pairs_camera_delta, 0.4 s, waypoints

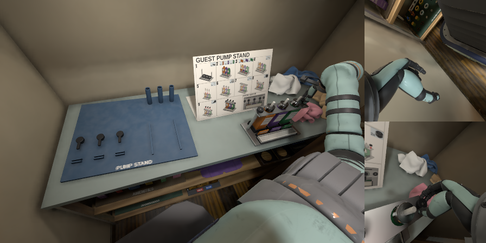R 548 -97 650, -6 63 78, 67 -55 49, 17, tips 6 24 104, 22 52 105, 6 56 105. L -314 741 493, 1 95 32, 43 29 -86, 39, tips 13 -4 104, 12 -75 105, 6 -36 62. Base. Head -31 46. Camera 1392, 5 -63 -77

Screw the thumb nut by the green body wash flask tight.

R: position x=+1 y=+1 z=+0 rotation rx=-0.6 ry=+0.3 rz=+0.4 grip=+6 thumb thumb_x=+0 thumb_y=-3 thumb_z=+0 index index_x=+0 index_y=+3 index_z=+0 middle middle_x=+0 middle_y=+2 middle_z=+1 | L: position x=+0 y=+0 z=+0 grip=+1 thumb thumb_x=+0 thumb_y=+0 thumb_z=+0 index index_x=+0 index_y=+0 index_z=+0 middle middle_x=+0 middle_y=+0 middle_z=+0 | base forward=+0 left=+0 turn_left=+0.0
